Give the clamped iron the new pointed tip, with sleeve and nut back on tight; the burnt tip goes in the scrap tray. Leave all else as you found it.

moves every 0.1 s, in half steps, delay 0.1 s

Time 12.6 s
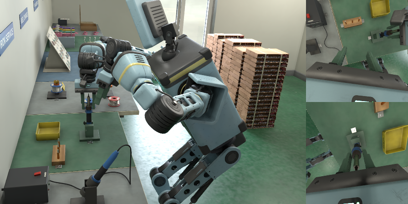C521 R439643587500600500402500480030e449590665 L457616544470595507522500598060e515600488

hold
hold
hold
hold
R500500500500454500500
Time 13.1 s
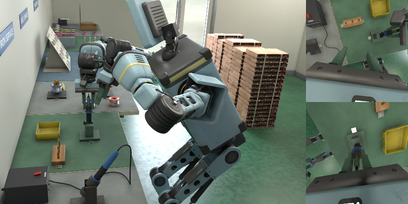C521 R439643587500600500403500477024e449590665 L457616544470595507522500598060e515600488

R500500500500408500500
R500500500499388502500
R500500500498388501500
R500500500498388499500
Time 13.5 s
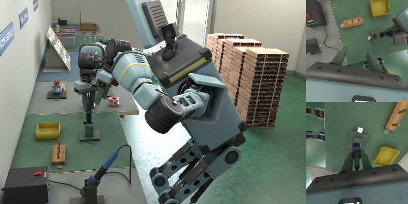C521 R439643587500600500442500419024e448593665 L457616544470595507522500598060e515600488

R500500500498390499500
R502500501498390501500
R502500501498390499500
R502500501498388499500
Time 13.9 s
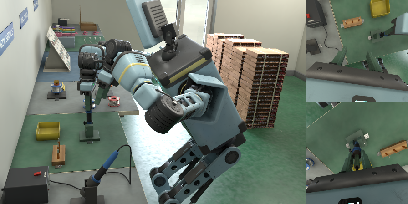C521 R439643587500600500531500405024e447596664 L457616544470595507522500598060e515600488

R502500501498388499500e498506499
R502500501498388499500
R501500502498388499500
R501500502498388499500
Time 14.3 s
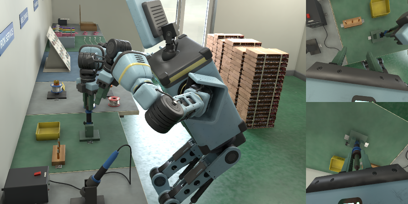C521 R439643587500600499591500460024e447598664 L457616544470595507522500598060e515600488

R501500502500388500500
R501500502500390500500
R501500502500390500500
R501500502500388500500
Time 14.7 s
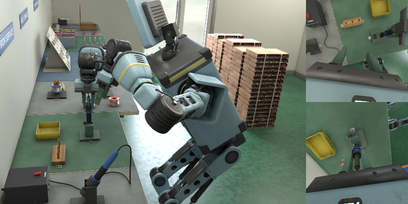C521 R439643587500600500595500531024e446600664 L457616544470595507522500598060e515600488

R499500502500390500500
R499500502500388500500e498502499
R499500502500388500500
R499500502498388499500
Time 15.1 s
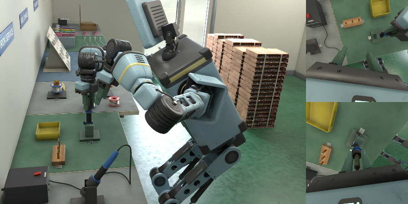C521 R439643587500600500532499595024e446601663 L457616544470595507522500598060e515600488

R499500502498388499500
R499500502498390499500
R499500502500406500510
R499500502500482500508
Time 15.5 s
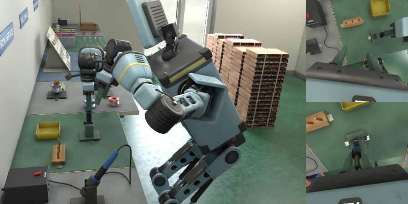C521 R439643587500600501463499593034e446603663 L457616544470595507522500598060e515600488

R500500500500564500500
R501500498500602500500
R501500498500610500500e500488506
R500500500500612500500
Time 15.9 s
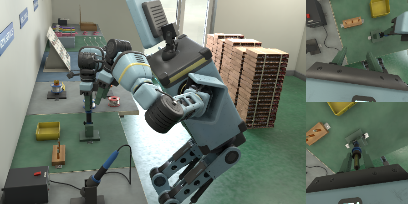C521 R439643587501600500536500593032e446602663 L457616544470595507522500598060e515600488

R500500500500612500500
R500500500500612500500
R500500500502610501500
R500500500502612501500
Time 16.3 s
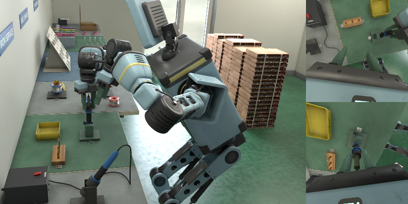C521 R439643587500600500593500536032e446600664 L457616544470595507522500598060e515600488

R500500500500610500500
R500500500500612500500
R500500500500612500500
R500500500500610500500
